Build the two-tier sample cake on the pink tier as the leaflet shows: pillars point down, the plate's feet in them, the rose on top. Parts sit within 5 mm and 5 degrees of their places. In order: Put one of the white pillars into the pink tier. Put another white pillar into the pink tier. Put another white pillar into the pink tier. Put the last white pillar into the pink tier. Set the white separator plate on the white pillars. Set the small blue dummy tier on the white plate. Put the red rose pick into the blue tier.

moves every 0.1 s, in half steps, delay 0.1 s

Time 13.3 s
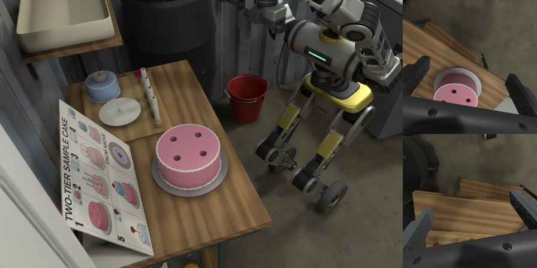C546 R523649532500600500561500421110e548615596 L541633462500600500562500421110e604612453

hold
B500500503
B500500510
B500500520
B500500531
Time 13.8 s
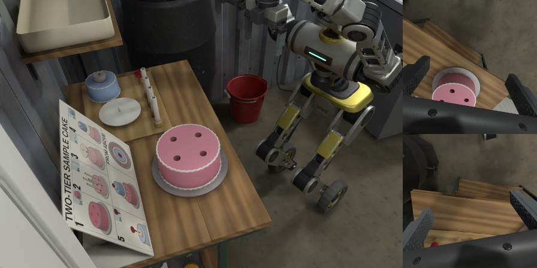C546 R522649530500600500563500422110e547615595 L543633461500600500563500422110e605612453

B500500541
R501500497 L502500499 B500500550
B500500557
B500500564
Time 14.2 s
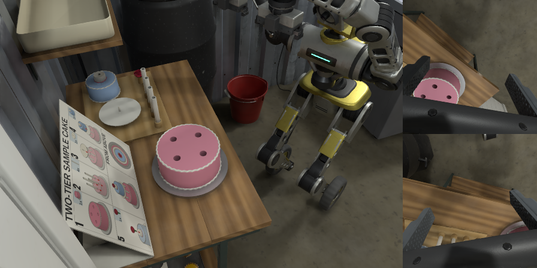C546 R522649517500600500573500431110e539615586 L551633451500600500573500431110e613612452

B500500570
L501500497 B500500575
B500500579
B500500581
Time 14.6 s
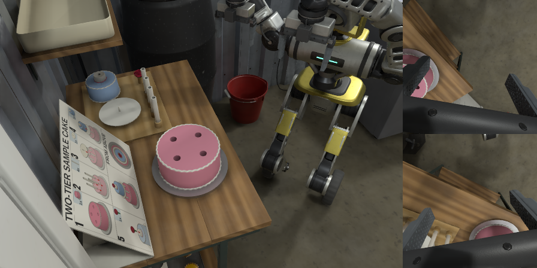C546 R526649495500600500586500448110e527615567 L568633437500600500586500448110e628612451

B500500581
R500500500 B500500580
B500500578
B500500575
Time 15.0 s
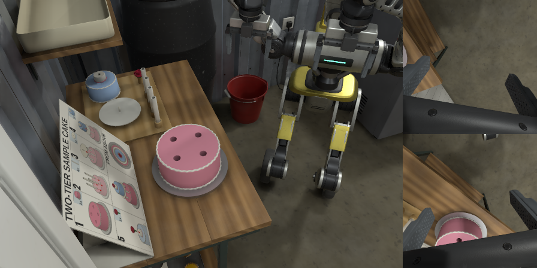C546 R535649472500600500596500470110e519615542 L590633426500600500596500470110e645612454

B500500570
B500500564
B500500556
L498500501 B500500548
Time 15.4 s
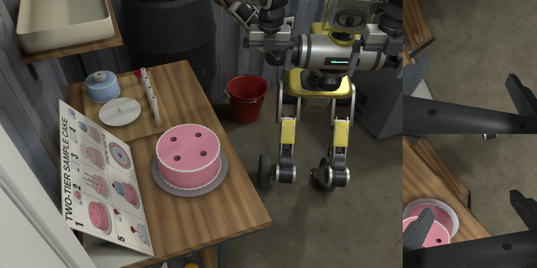C546 R547649455500600500600500490110e517615520 L611633421500600500600500491110e659612460

B500500540
R498500501 B500500531
B500500520
L498500501 B500500510
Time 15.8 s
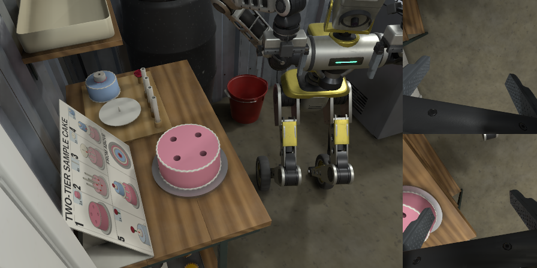C546 R554649447500600500600500502110e518615507 L622633421500600500600500502110e666612465

R498500501 B504500499
B513500487
B526499475
L498502497 B538499465
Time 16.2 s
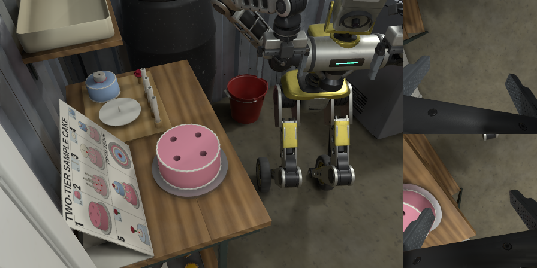C546 R553648446500600500600500500110e518615505 L620632418500600500600500500110e666612463

R499502498 B548498456
B556498449
B562497443
R497500499 B565497440
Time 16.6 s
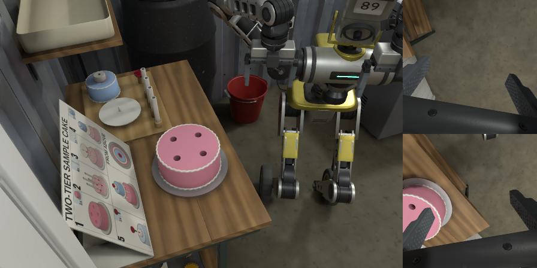C546 R543649434500600500599500486110e516615499 L605632397500600500599500486110e657612439

L497500499 B565496440
B562496442
L498500501 B558497446
B551498452
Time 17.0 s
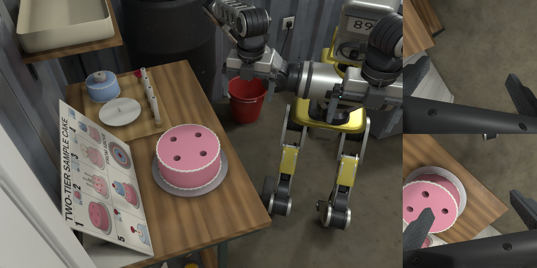C546 R526649422500600500595500469110e512615491 L581633375500600500595500469110e640612406

B543498460
R501500502 B532499470
B520499481
R503500501 B508500492
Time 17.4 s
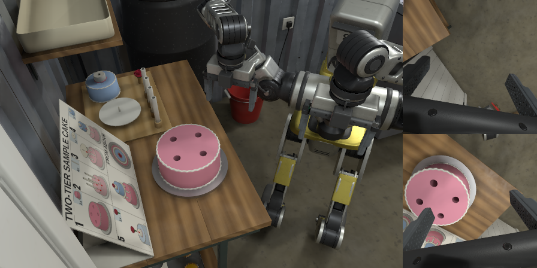C546 R515649416500600500591500459110e508615485 L564633363500600500591500459110e625612386

R503498501 L504498503
hold
L502500499
hold
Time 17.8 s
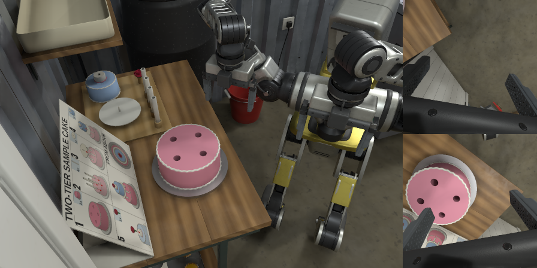C546 R515648416500600500591500458110e508615485 L564633363500600500591500458110e623612384

hold
hold
R491502508500504500460 L499504507499502503500
R478506517498508501460 L497510515497506504500
R467510528497514504460 L498514524497510506500
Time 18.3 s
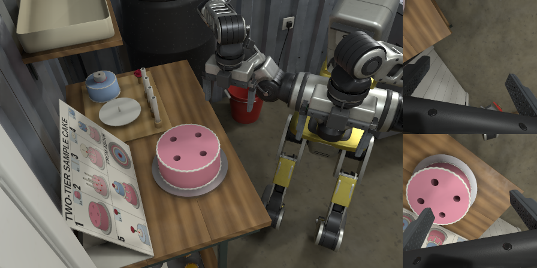C546 R514649417500600500590500457105e507616485 L563633363499600500591501458110e624612384

R460512534496520505472 L494520531494514510500
R453512538497526506500 L494524533493518513500
R448514543497528506500 L490528535493520516500
R447514541495530507500e507522544 L487532537494522517500
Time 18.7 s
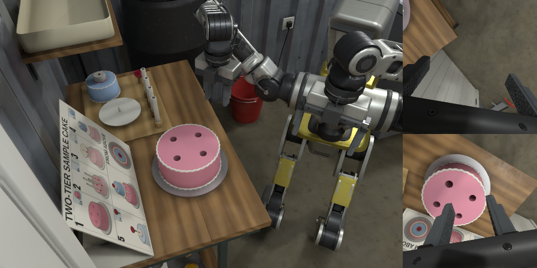C546 R506651424497600498583501445046e504622492 L562637369492600496586505449110e633609383

R447514541495532507500e519514547 L484532537492526518500
R448512543496536509500e527506544 L484532537490528519500
R447514544496536509500e523510540 L480534534490528519500
R448514543496536509500e514516538 L480534534491528521500
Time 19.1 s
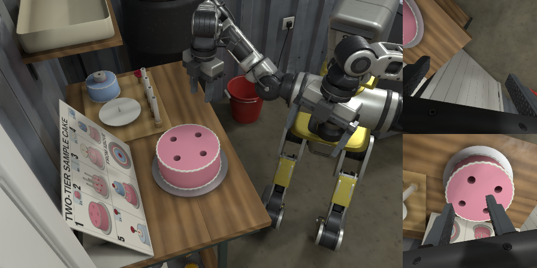C546 R494654433491599495567503426046e507626502 L559644377478597492573511433110e641607382

R448514543496536509500e511520533 L477534533491528521500
R448514543496536509500e527506531 L476534532489530522500
R447512544494534510500e533498530 L476536530489530522500
R447512544493534508500e526502526 L476534530489530522500
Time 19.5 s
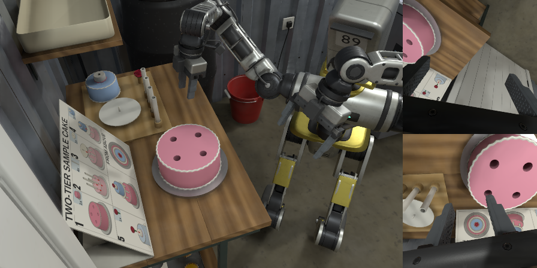C546 R483658442483598495545503411046e511629510 L554652384461592492555516418110e647608379

R447514544495532507500 L475534528489530522500
R448514543497530506500 L472536527489530522500
R448514543498530508500 L472536527489530522500e500508488
R448516543497526506500 L472536527490528519500e495506491
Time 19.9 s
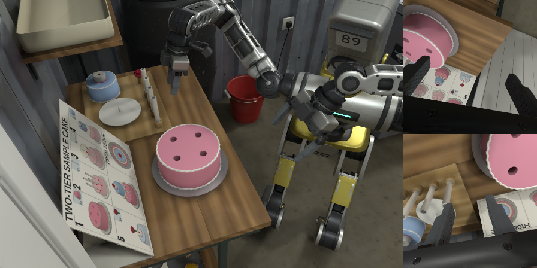C546 R472660452477597496522501403046e515631515 L549660391445584495533516407110e649610375

R449518540497522506500e494524515 L474536526490528519500e491508489
R451526535 L473536525490528519500e487510489
R453534531501504502500 L473536525490526519500
R460542523 L473536525492524518500
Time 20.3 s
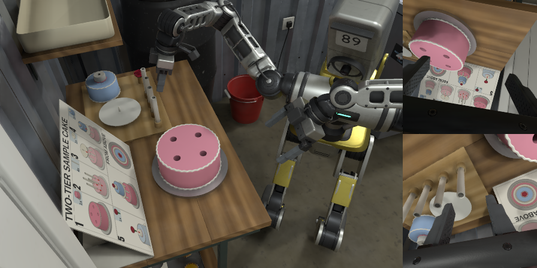C546 R461665460473596498507500400046e514635518 L543667396433574502510512401110e647612373

R467544514500500500500 L473536525493522516500
R478538506 L475532521493518513500
R487528501 L479528519495514512500
R495516498 L485522513496510509500
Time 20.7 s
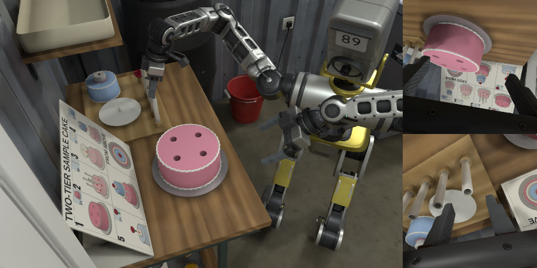C546 R454674464473596498506500400046e513639519 L537675402426566510492506400110e641612374

R497508499 L489516509498508505500
L493510504
hold
hold
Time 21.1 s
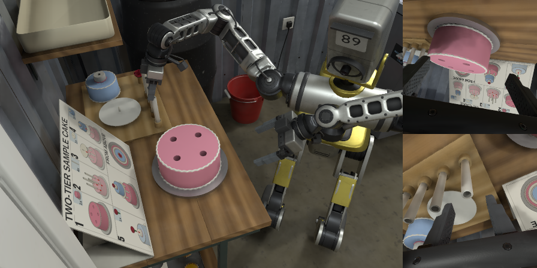C546 R453676464473596498507500400046e512640519 L534679404424563514486504401110e637611377

L500498500
hold
hold
R501518502
R501538502
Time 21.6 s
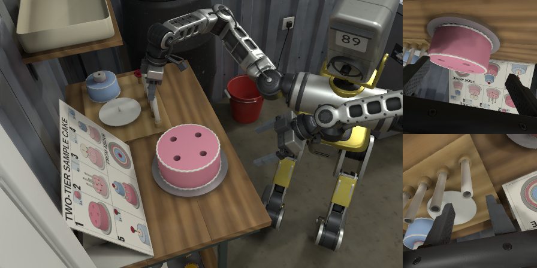C546 R453676464473596498507500400046e512640519 L534679404424563513486504401110e637611377

R500550500
R501554502
R501550502
R501538502
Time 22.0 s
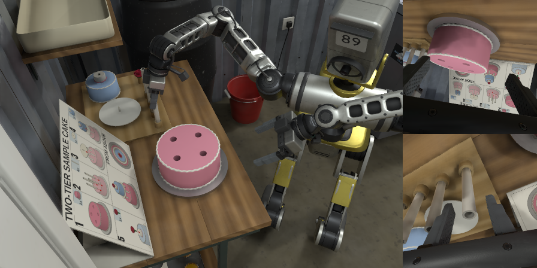C546 R453687464473596498506500400046e513642521 L534679404424563513486504401110e637611377

R500520500
R500506500
hold
hold
R500500500500500500460
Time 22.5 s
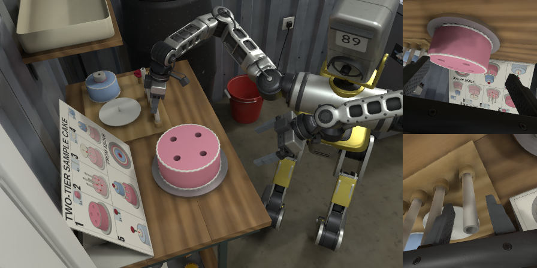C546 R453691464473596498507500400046e513643521 L534679404424563513486504401110e637611377

R500500500500500500460
R500500500500500500465
hold
R500488500
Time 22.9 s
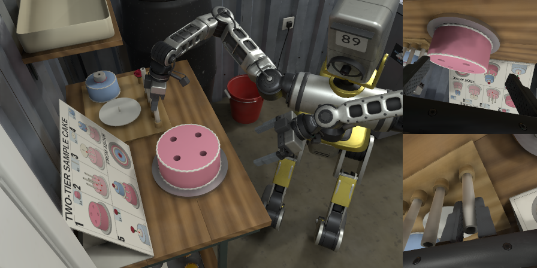C546 R453691464473596498507500400017e513643521 L534679404424563513486504401110e637611377

R500464500
R500436500
R503414496
R506404485
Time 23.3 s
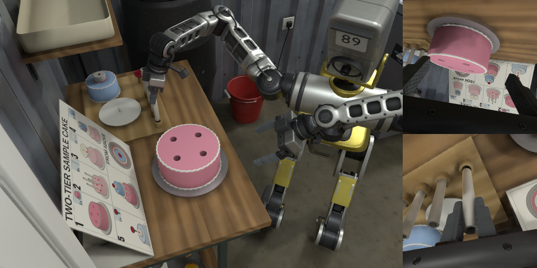C546 R453681464473596498507500400017e513642521 L534679404424563513486504401110e637611377

R511406471
R516420452
R523438432
R531460416
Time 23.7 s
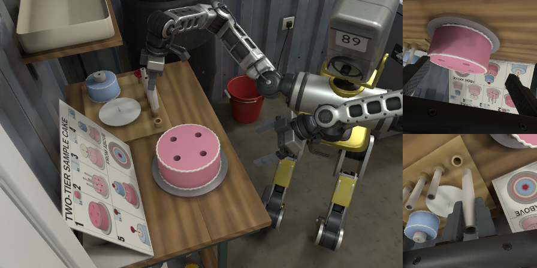C546 R456662456473596498507500400017e510635514 L534679404424563513486504401110e637611377

R535480407
R535492402e490456441
R535498402 Le499496507
R535500402
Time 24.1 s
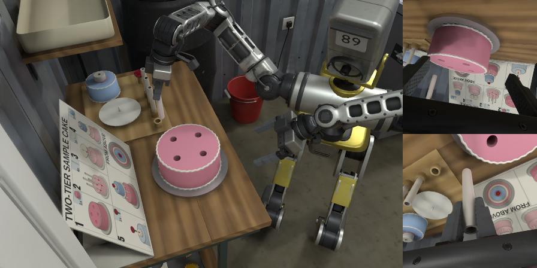C546 R463658436473596499506501400017e506626502 L534679404424563513486504401110e637611377

R536500404
R536504401e494470428 L500500500500500500500
R535510402e486482425
R528520420e479498438
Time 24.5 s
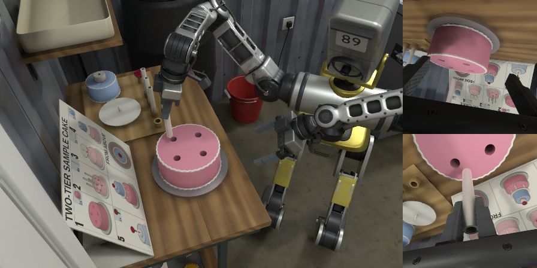C546 R471658416473596499507501400017e505618487 L534679404424563513486504401110e637610378

R521528444e481506458
R512526468e487506477
R506514485
R500504496
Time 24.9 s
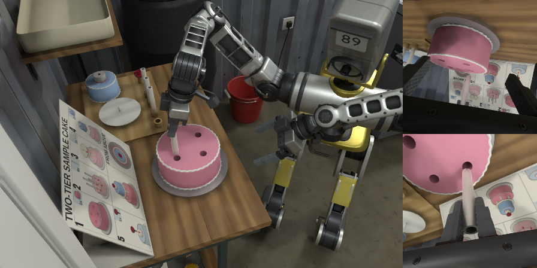C546 R475663405473596498507500400017e502618477 L534679404424563513486504401110e637610378

hold
hold
R500500500
hold
R502512499
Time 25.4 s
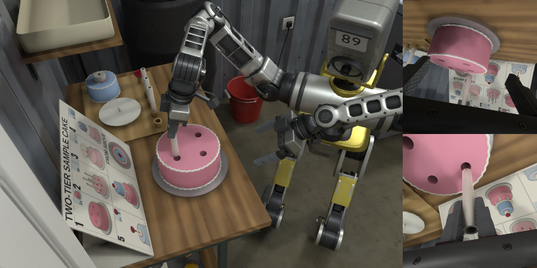C546 R475664405473596498507500400017e502618476 L534679404424563513486504401110e637610378

R502532499
R500550500
R500558500
R500560500
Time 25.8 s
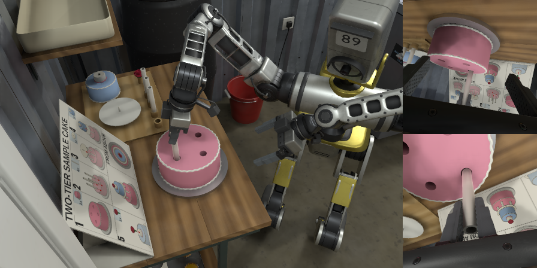C546 R475671405473596499507500400017e500620477 L534679404424563513486504401110e637610378

R501562502
R500556500
R500546500
R500532500
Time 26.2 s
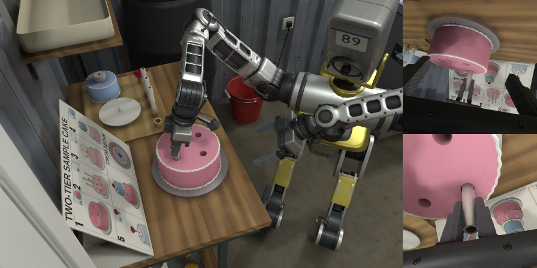C546 R475684405473596498507500400017e497623477 L534679404424563513486504401110e637610378

hold
hold
hold
R500500500500500500529
hold
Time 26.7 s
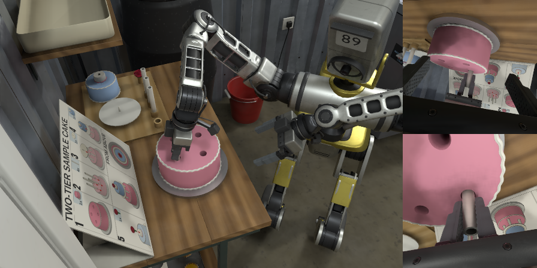C546 R475687405473596498507500400017e496624477 L534679404424563513486504401110e637610378

hold
hold
R500484500
R500458500
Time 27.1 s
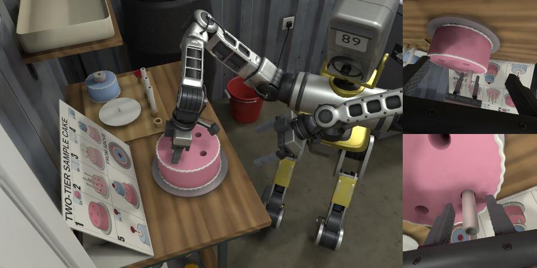C546 R475687405473596498507500400046e496624477 L534679404424563513486504401110e637610378

R500436504
R496426514
R486438533
R477464561
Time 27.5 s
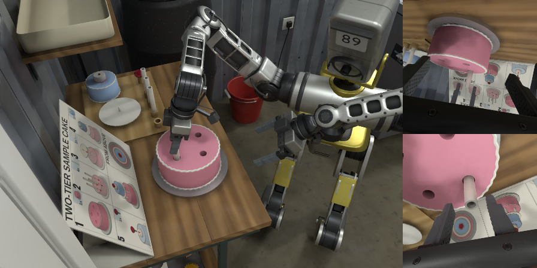C546 R474675406473596498507500400046e499622479 L534679404424563513486504401110e637610378

R469486584
R465498598
R462502604
R462504604e509556577
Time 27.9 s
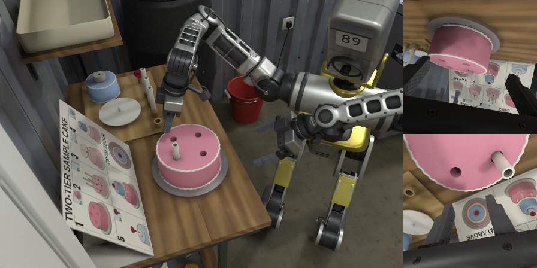C546 R468670422473596497507499400046e498630493 L534679404424563513486504401110e637610378

R461504602e533526571
R462502604e545514567
R461502607e544516562
R460506608
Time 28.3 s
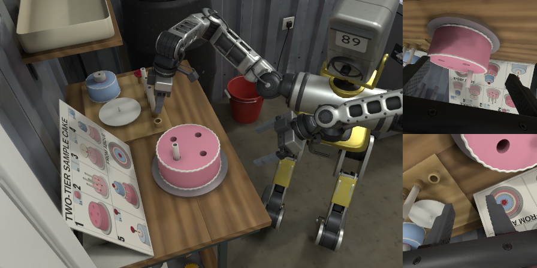C546 R461670444473596497507499400046e503638509 L534679404424563513486504401110e637611378

R460510608
R463518606
R466522595
R473522575
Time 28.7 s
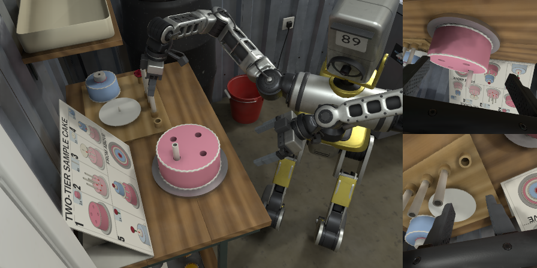C546 R452673467473596497507499400046e512643520 L534679404424563513486504401110e637610378

R482516549
R490508524
hold
hold
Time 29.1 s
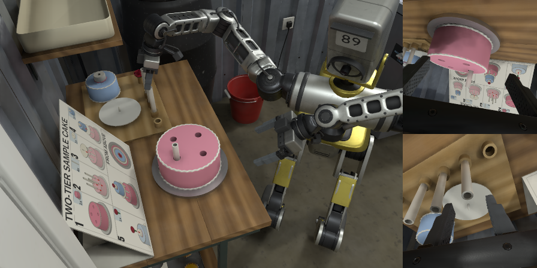C546 R448676478473596498507500400046e516645524 L534679404424563513486504401110e637610378

R500500500
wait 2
R500530500
R500560500
R498570501
